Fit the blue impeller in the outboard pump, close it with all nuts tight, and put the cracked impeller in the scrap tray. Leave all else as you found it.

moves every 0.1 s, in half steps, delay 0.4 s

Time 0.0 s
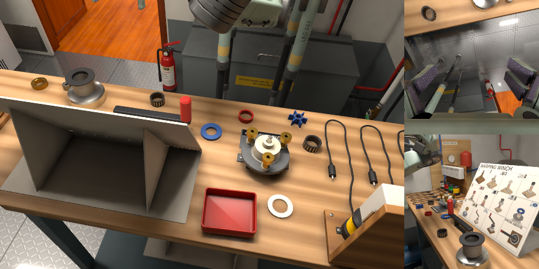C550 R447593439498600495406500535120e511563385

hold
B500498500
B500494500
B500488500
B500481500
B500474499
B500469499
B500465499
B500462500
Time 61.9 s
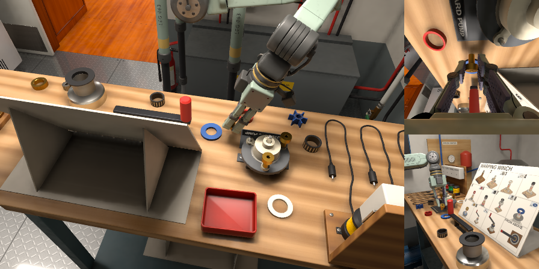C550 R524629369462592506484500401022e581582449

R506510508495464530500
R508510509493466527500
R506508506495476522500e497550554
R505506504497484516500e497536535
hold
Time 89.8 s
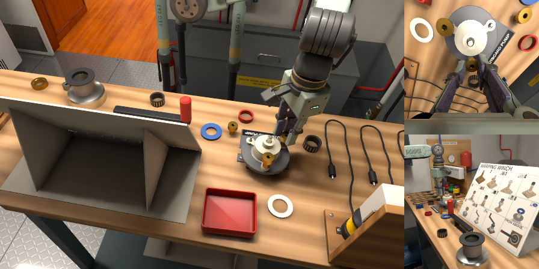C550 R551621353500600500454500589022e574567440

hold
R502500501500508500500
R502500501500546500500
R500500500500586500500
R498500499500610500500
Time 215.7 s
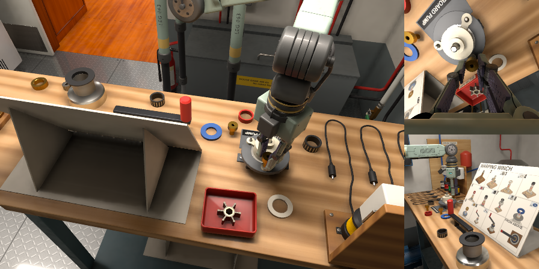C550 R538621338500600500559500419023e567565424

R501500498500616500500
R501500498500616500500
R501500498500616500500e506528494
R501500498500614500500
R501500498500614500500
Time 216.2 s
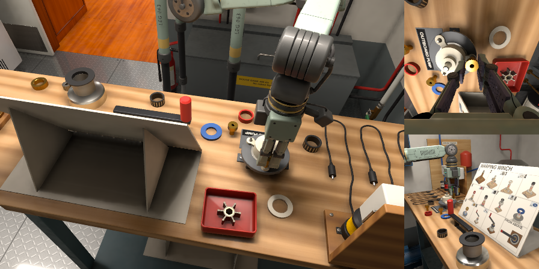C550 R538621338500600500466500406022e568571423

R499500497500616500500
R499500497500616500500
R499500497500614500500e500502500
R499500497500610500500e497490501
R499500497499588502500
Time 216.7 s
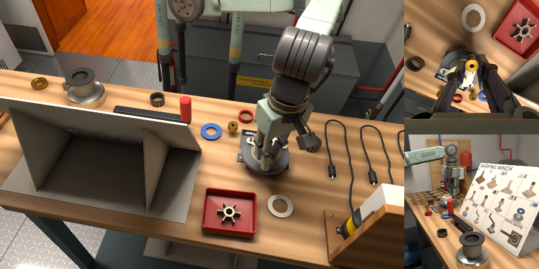C550 R539621338500600501402500479022e570577421

R499500497499564502510
R499500497500534500508
hold
hold
R499500502499492502500
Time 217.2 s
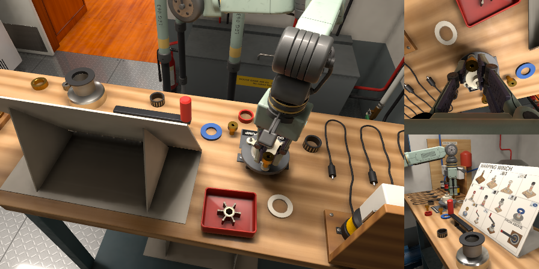C550 R539621338500600500419500558022e570578421

R499500502499458502500
R500500500500420500500
R500500500500398500500
R500500500500396500500
R500500500500394500500
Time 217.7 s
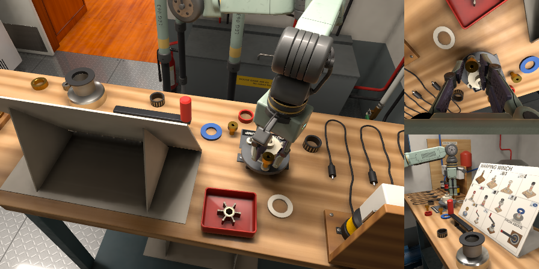C550 R539621338500600500416500555030e570577421

R500500500500394500500
R500500500500396500500
R500500500500394500500
R500500500500392500500
R500500500500392500500
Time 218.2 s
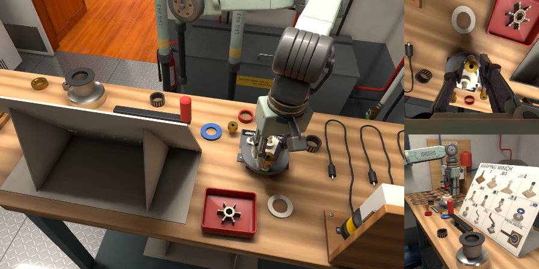C550 R538621338500600500405500468030e568572422

R500500500500396500500e497488503
R500500500500394500500e502504501
R500500500500396500500
R500500500500394500500
R500498500500396500500e494480504
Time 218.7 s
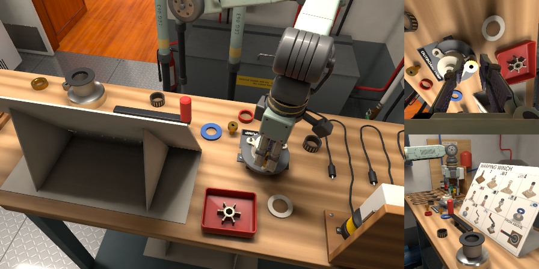C550 R539621338500600500470500405030e567567423

R500500500500400500500
R500500500500426500500
R498500499500458500470
R500500500500482500500
R500500500500496500500
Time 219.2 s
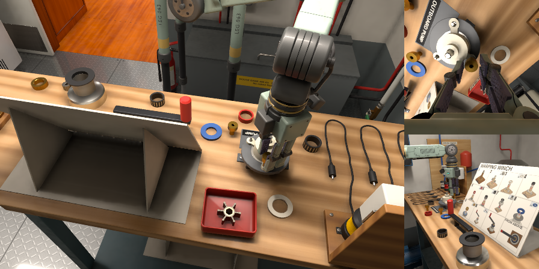C550 R539621338500600500550500413030e566565424

R500500500500506500500
R501500498500520500500
R501500498500554500500
R503500499500590500500
R503500499500610500500
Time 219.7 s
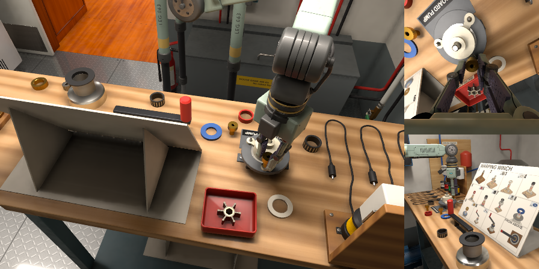C550 R538621338500600500572500430023e566563424

R501500498500618500500
R501500498499618502500
R501500498499618502500
R501500498500618500500
R501500498498616499500
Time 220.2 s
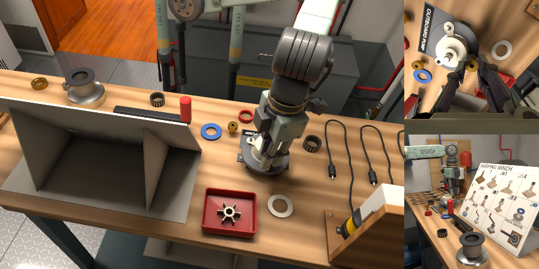C550 R538621338500600500507500400022e567568423

R501500498498618499500
R499500496500618500500
R499500497499616502500e504528493
R499500497499618502500
R499500497499614502500
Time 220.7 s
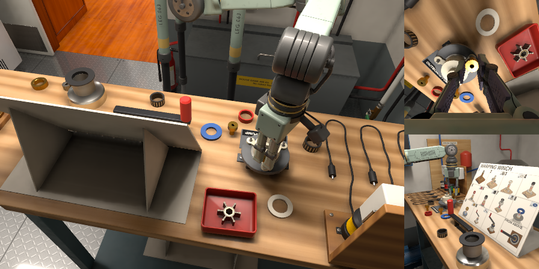C550 R539621338500600501418500442022e569573422

R499500497499610502500
R499500497499590502500e499494502
R499500497499566502510
R498500499499536502507
R498500499
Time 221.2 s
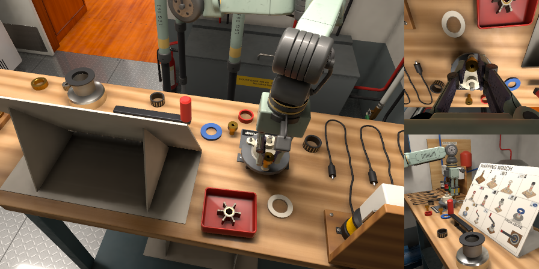C550 R539621338501600501407500536022e570579421

hold
R500500500498494499500
R500500500500460500500
R500500500500422500500
R500500500500398500500
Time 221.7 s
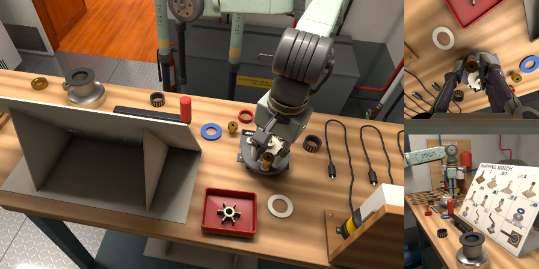C550 R539621338500600501422500563030e569578421

R500500500500396500500
R500500500500394500500
R500500500500396500500
R500500500500396500500
R500498500500396500500
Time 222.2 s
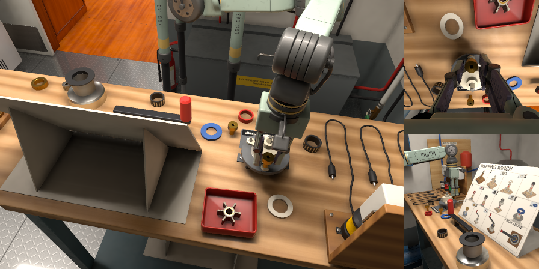C550 R538622338500600500400500503030e569574422

R500500500500394500500
R500500500500394500500
R500500500500396500500e499496502
R500498500500394500500
R500500500500394500500e499498502
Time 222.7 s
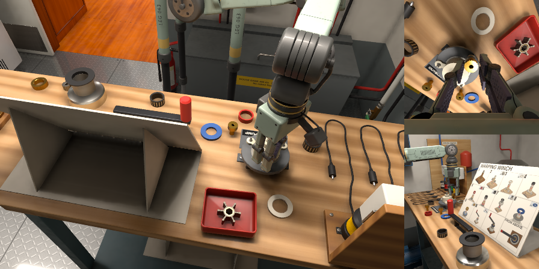C550 R539621338500600500437500422030e568569423

R500500500500394500500e503506499
R500500500500394500500
R500502500500398500500
R500500500500424500500
R500500500500458500500
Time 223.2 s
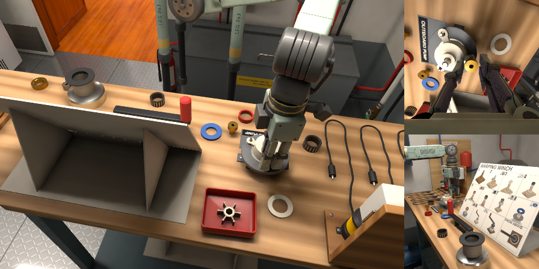C550 R539621338500600500524500403030e567567424

R500500500500482500500
hold
hold
hold
R500500500500502500470
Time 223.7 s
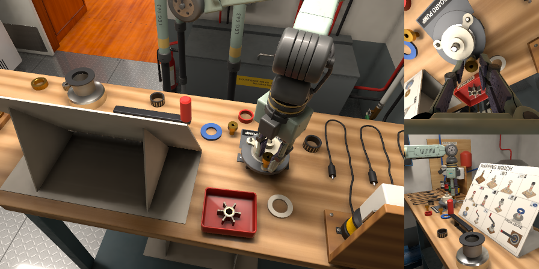C550 R539622338500600500572500430030e566565424

R500500500500504500500
R500500500500508500500
R501500498500518500500
R501500498500552500500
R501500498500590500500
R501500498499610502500e510532495
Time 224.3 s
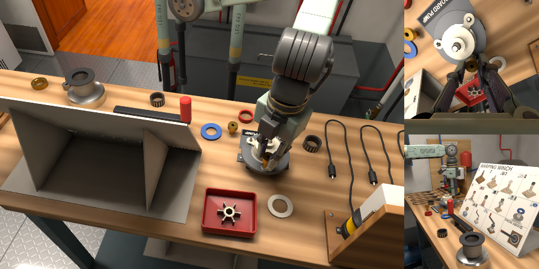C550 R538622338500600500570500429023e566565424

R501500498499616502500
R501500498500614500500
R501500498500614500500
R501500498500616500500
R501500498499616502500
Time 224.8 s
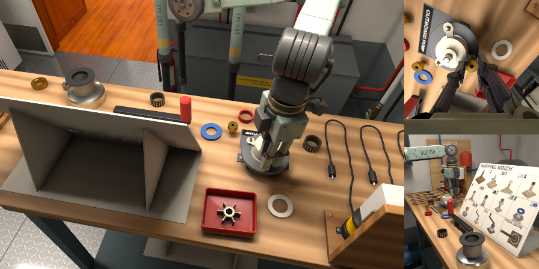C550 R538622338500600500505500400023e568570423

R499500497500616500500
R499500497500616500500
R499500497497616501500
R499500497499618502500
R499500497499616502500e500500500
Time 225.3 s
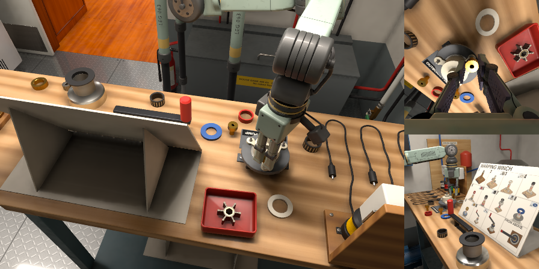C550 R539622338500600501419501442023e569575422

R499500497500610500500
R498500499498592499500
R498500499500564500510
R498500499500534500507
hold
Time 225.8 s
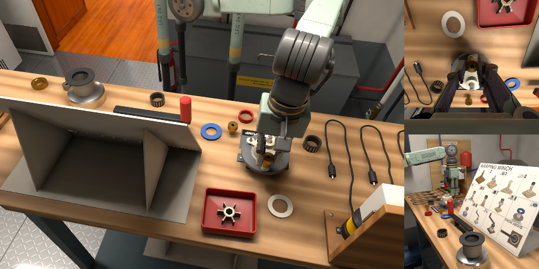C550 R539622338500600501407500537022e569577421

hold
R502500501500492500500
R500500500500458500500
R500500500500420500500
R500500500500400500500
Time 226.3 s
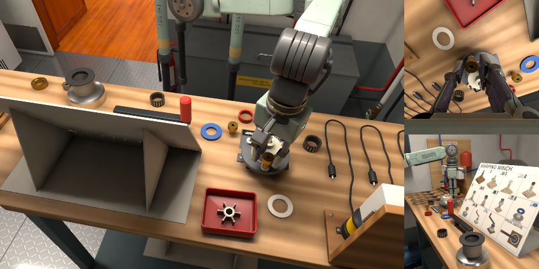C550 R538622338501600500422500563030e569579421

R500498500500396500500
R500498500500394500500
R500500500500396500500
R500500500498394499500
R500500500498394499500
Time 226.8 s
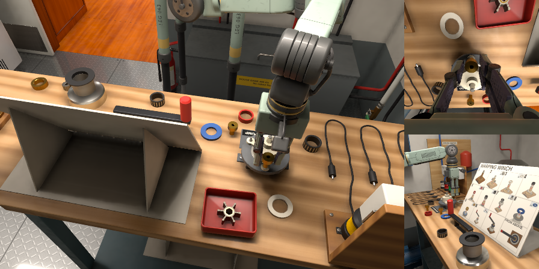C550 R538622338500600501401500513030e569576421

R500498500500396500500
R500498500500394500500
R500498500500396500500
R500500500500396500500e499492504
R500500500499396502500e502504501
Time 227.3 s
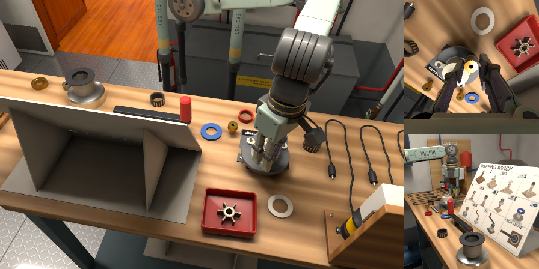C550 R538622338500600500430500428030e568571423

R500500500499394502500
R500498500500392500500
R500498500500400500500
R500500500500426500500
R500500500500456500470
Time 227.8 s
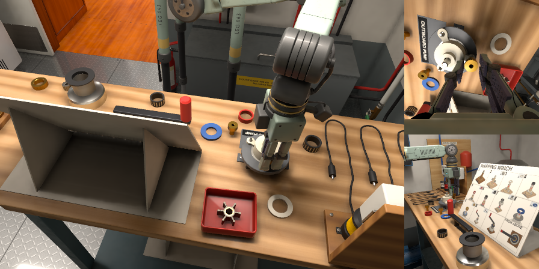C550 R539622338499600500524500403030e567567424

hold
hold
R500500500500506500500
R500500500500518500500
R500500500500554500500
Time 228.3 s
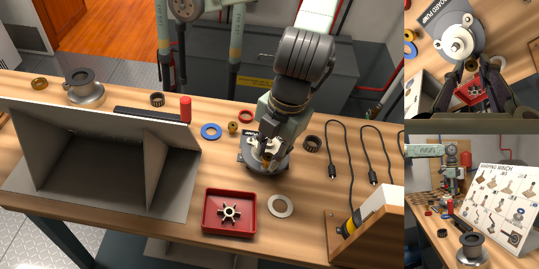C550 R539621338500600500572500430026e565563425

R500500500500590500500e511528493
R500500500500610500500
R500500500500614500500
R500500500500614500500
R501500498500612500500
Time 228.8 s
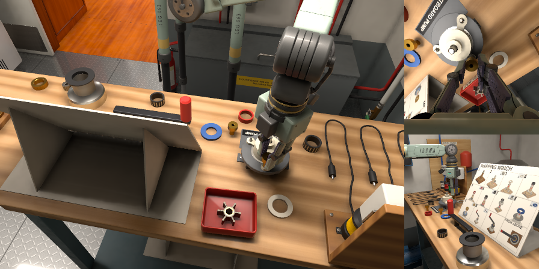C550 R538621338500600500544500410023e567565424

R501500498500614500500
R501500498500614500500
R501500498500616500500
R501500498500616500500
R499500497499616502500
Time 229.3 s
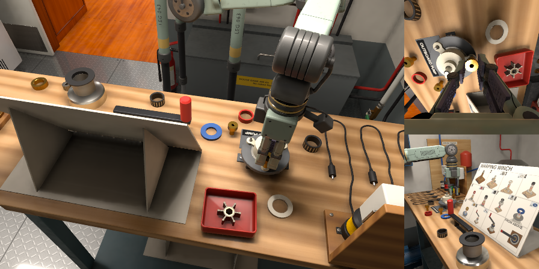C550 R538621338500600500449500414022e568572422

R499500497499614502500
R498500499499596502500
R500500500500574500500
R499500502500564500500
R499500502500562500500e499490504
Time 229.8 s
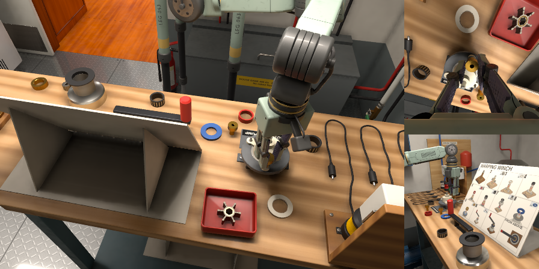C550 R539621338500600501400500496023e569577421

R500500500500560500500
R498500499500550500500
R498500499500532500500
hold
hold
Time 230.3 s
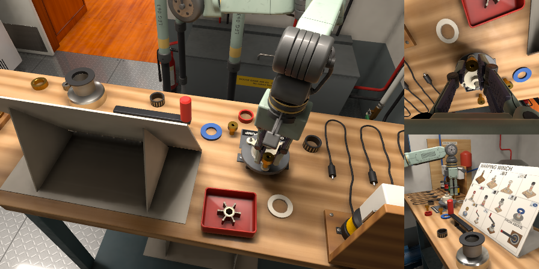C550 R539621338500600500414500551023e569577421

R498500499500518500500
R498500499500530500500
R500500500500524500500
hold
hold
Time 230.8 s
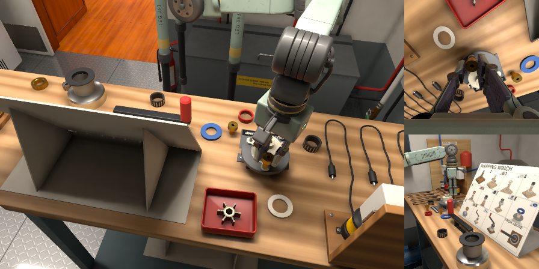C550 R539621338501600500424500565023e569577421

R500500500500502500510
R500500500500502500508
hold
hold
hold
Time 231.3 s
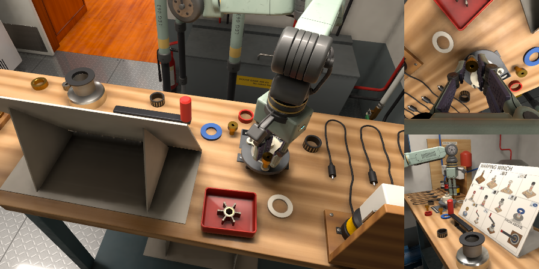C550 R539621338501600500431500573022e569578421

hold
R500492500499500502500
R499480502
R502462507499498502500
R503450516500498500505
R509450539
R515464564
